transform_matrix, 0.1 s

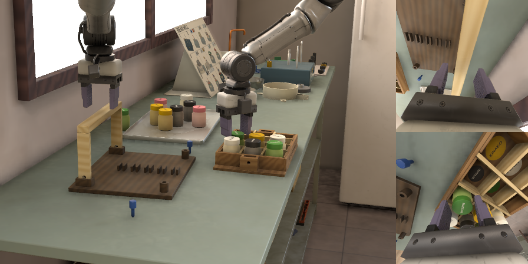R -21 19 77, 0 0 -100, -48 -88 1, 49. L 198 310 179, 0 0 -100, 93 36 0, 55. Base. Camera -806 1523 539, 50 -83 -27, -85 -52 2
right matrix: 0.876 -0.482 -0.003 -0.021 -0.482 -0.876 -0.005 0.019 0.000 0.005 -1.000 0.077; gripper: 0.049
left matrix: -0.359 0.933 0.004 0.198 0.933 0.359 0.000 0.310 -0.002 0.004 -1.000 0.179; gripper: 0.055
base: 0.000 0.000 0.000

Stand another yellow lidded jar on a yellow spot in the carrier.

right matrix: 0.868 -0.497 -0.002 -0.012 -0.497 -0.868 -0.004 0.015 0.000 0.005 -1.000 0.095; gripper: 0.058
